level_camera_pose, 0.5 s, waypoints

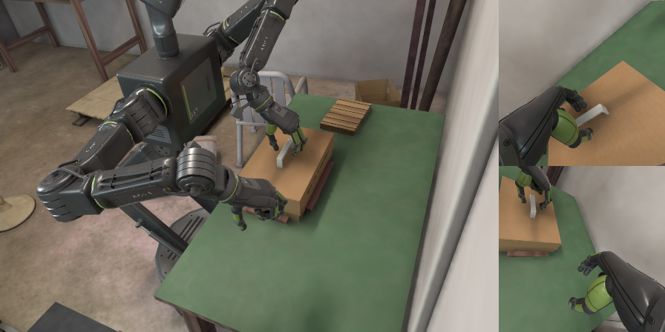R -48 637 577, 0 100 0, 91 0 41, 55, tips 15 11 124, 24 82 126, 6 82 125, -10 40 66, -22 39 60. L 29 704 893, 3 100 2, -91 2 40, 42, tips 15 -18 124, 24 -75 125, 6 -75 125, -10 -40 59, -22 -40 54. Base. Camera 821, -7 65 76, 99 10 0
R488659394500600500591500541055t500500500i500500500m500500500r500500500l500500500 L507676473503600502409502540042t500500500i500500500m500500500r500500500l500500500 B500500500

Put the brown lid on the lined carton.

Rr500500499 L507675473503600502409502540046t500502500i500498501m500498500r500500505l501500504
